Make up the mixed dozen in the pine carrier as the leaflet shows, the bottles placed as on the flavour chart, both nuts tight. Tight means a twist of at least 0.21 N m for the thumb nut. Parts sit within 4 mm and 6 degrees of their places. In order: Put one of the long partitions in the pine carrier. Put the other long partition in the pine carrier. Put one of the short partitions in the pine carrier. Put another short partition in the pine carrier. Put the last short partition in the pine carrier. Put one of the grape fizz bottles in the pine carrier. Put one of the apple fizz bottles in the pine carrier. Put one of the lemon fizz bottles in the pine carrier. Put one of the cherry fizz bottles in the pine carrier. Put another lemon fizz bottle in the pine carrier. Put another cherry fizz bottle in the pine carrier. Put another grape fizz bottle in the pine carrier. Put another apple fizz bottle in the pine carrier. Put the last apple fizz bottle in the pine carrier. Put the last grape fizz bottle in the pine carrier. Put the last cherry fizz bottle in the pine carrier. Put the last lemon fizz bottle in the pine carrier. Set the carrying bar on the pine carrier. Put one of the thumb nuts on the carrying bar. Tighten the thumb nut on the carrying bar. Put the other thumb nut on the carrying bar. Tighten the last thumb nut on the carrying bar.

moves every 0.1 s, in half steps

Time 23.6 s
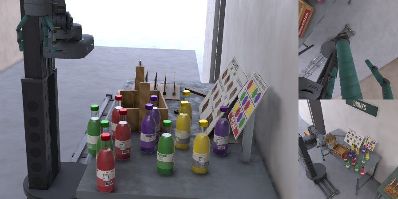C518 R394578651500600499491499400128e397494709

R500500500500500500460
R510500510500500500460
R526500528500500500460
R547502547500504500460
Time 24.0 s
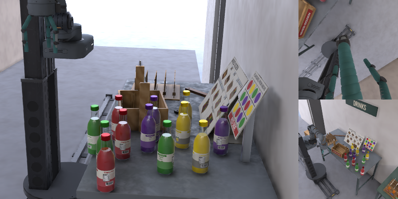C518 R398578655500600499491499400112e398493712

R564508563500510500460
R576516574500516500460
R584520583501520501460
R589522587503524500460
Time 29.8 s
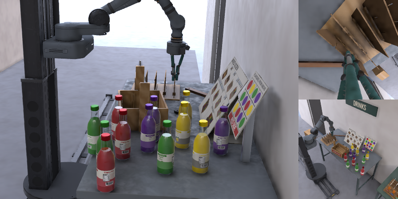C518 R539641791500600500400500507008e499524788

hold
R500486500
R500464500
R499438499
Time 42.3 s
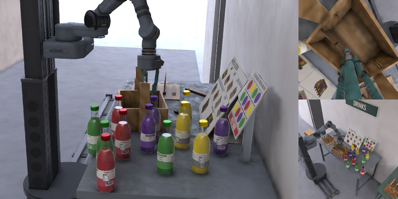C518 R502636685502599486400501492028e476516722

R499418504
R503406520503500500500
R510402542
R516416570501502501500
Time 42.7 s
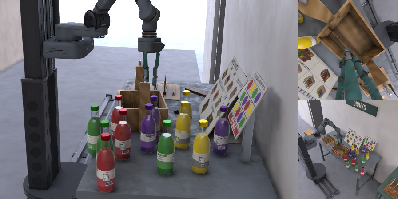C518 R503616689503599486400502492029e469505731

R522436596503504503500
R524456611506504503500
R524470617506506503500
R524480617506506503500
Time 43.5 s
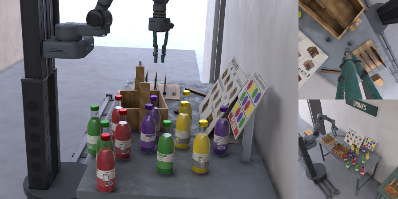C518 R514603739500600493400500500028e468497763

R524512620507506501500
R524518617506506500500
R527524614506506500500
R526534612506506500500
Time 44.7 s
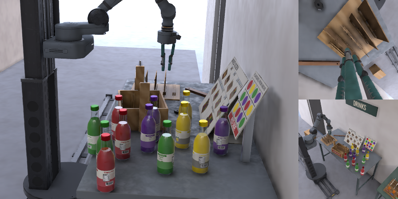C518 R526627793500600500400500508028e486510791

hold
hold
R500502500
R500518500
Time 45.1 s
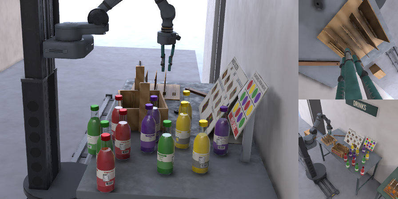C518 R526628793500600500400500508029e486510791

R499538499
R501550499
R501550499
R499538499
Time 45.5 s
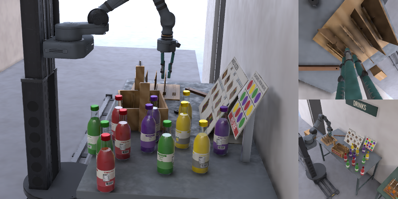C518 R526638792500600500400500508028e492516791

R499524499
R500510500
hold
hold
hold
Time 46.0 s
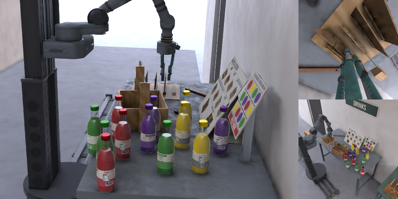C518 R526641792500600500400500508028e493518791

R500500500500500500471
hold
hold
hold
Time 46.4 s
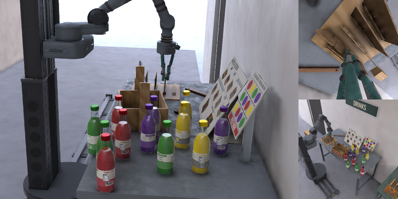C518 R526641792500600500400500508012e493518791

hold
hold
hold
R500500500
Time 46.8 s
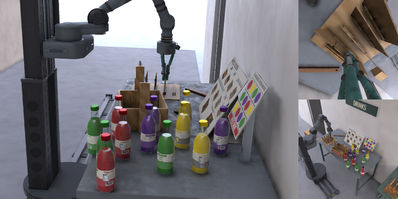C518 R526641792500600500400500508006e493518791

R500496500
R500476500
R500450500
R500424500
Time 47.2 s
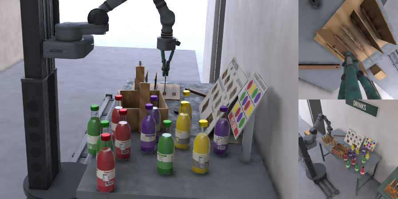C518 R526633792500600500400500508005e490514791

R500404497
R492394482
R486396462
R476410433500498503500
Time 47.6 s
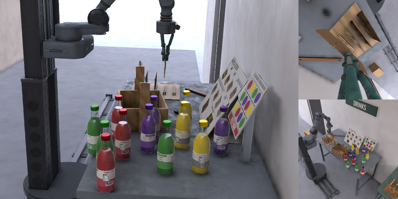C518 R524613788501600500400501508006e477503788

R466426408
R462438395500496503500
R463442393500496503500
R462444392500496503500
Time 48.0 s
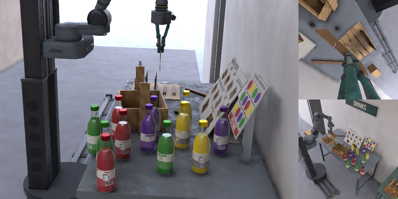C518 R517598767501600500400501505007e465495776

R462444392500494503500
R460446391500494503500
R460446388499494501500
R462448389500494500500
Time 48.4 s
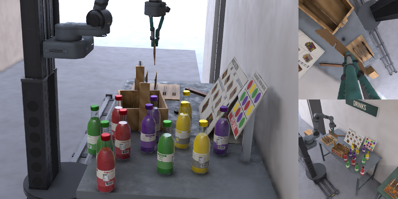C518 R507584740501600500400501500007e456493765

R460448391501494501500
R462448389499496501500
R462448389499496501500
R462448389499494501500
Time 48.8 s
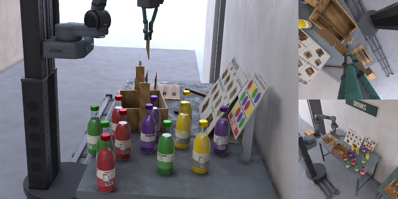C518 R498573716501600500400501496007e452492753

R462452389500494500500
R460454388500496500500
R460462388
R465494400499498501500
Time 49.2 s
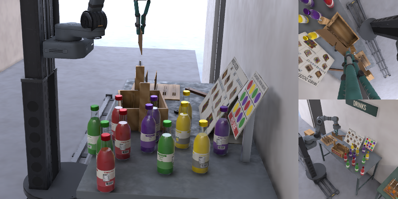C518 R490564695501600500400501493007e450494738

R471534417
R485578452
R495610485
R501624501
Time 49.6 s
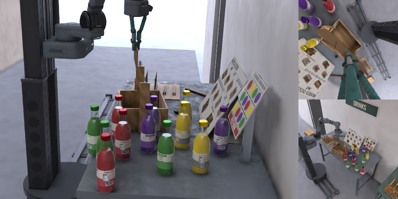C518 R486579683500600501400500492006e452496730

R500624503
R500616500
R500606500
R500584503
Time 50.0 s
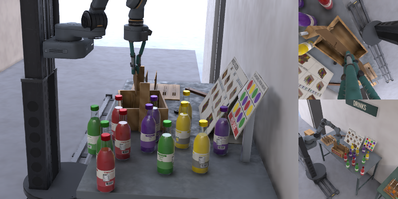C518 R486607684500600501400500492007e458501725

R500562503
R499538501
R500520500
hold
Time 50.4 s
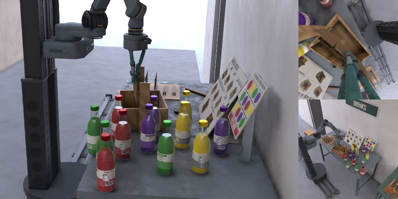C518 R486615684500600500400500492007e460504722

hold
hold
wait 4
R500504500
R500508500
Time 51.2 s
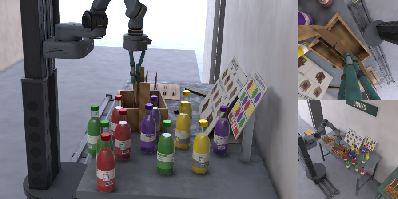C518 R486615684500600500400500492007e460504721

R500510500
R500510500
R500510500
R500510500
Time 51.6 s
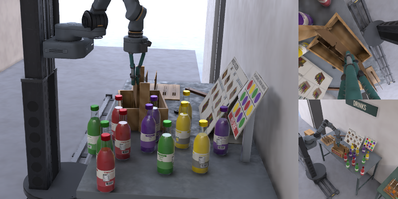C518 R486617684500600500400500492007e461505721

R500512500
R500512500
R500512497497498500500
R500514500
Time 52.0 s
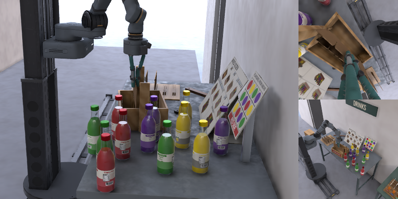C518 R486619683500600501400500492007e462506719

R499514501
R500514500
R500514500
R500510503
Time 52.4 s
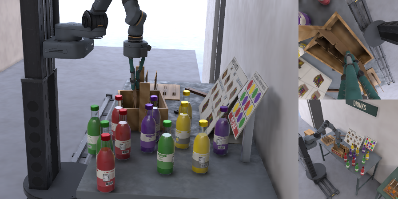C518 R486622683500600500400500492008e463507718

R500506503
hold
hold
hold
R500510500
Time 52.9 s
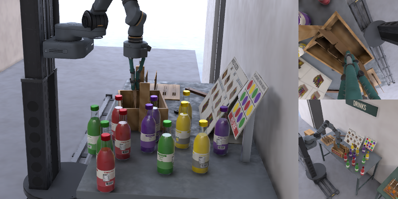C518 R486623683500600500400500492007e463507718

R500520500
R500530503
R500536503
R500540503
